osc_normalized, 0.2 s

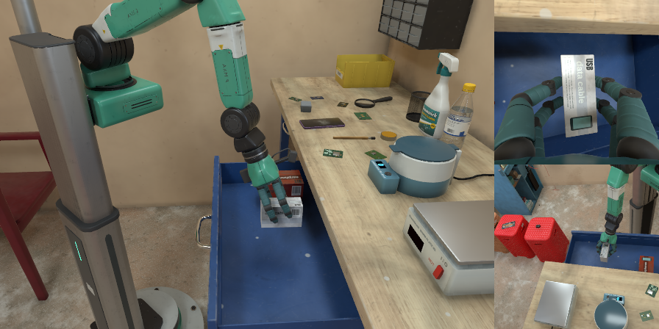R 156 -542 871, 11 -43 -90, -74 -64 21, 37, tips 18 -27 146, 18 26 146, -18 25 146, -18 -28 146. Camera -425 -947 1410, 65 58 -50, 66 -75 0

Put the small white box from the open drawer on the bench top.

[0.070, -0.121, 0.275, -0.003, -0.001, -0.044, 0.65, 0.000, 0.000, 0.000, 0.000, 0.000, 0.000, 0.000, 0.000, 0.000, 0.000, 0.000, 0.000]
